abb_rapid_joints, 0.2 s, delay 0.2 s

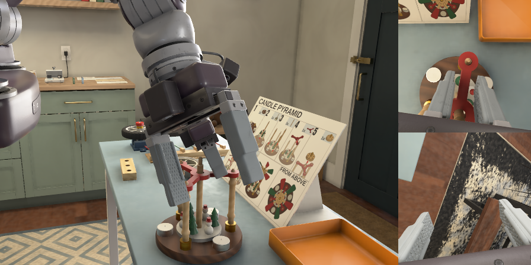R joints 32 -5 50 110 94 -18 18, 323 -439 304, 15 -47 -87, 49 -73 48, 94. L joints -35 41 40 69 129 -11 69, 504 -88 176, 41 -11 -91, -26 -96 0, 30. Torso joints 860. Base. Camera 163 -777 459, 38 89 -26, 92 -39 2
T_ROB_R: MoveAbsJ [32.4,-4.9,49.8,110.0,94.4,-18.5,17.5], vmax, fine, tool0;
T_ROB_R: g_MoveTo 93.9;
T_ROB_L: MoveAbsJ [-35.4,40.8,39.7,69.2,128.6,-10.6,69.3], vmax, fine, tool0;
T_ROB_L: g_MoveTo 29.5;
Set_torso [859.8];
Set_base [0.0,0.0,0.0];

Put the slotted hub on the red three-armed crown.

T_ROB_R: MoveAbsJ [32.4,-5.0,49.9,110.1,94.3,-18.5,17.6], vmax, fine, tool0;
T_ROB_R: g_MoveTo 94.0;
T_ROB_L: MoveAbsJ [-35.4,38.4,36.2,74.3,131.4,-11.3,66.8], vmax, fine, tool0;
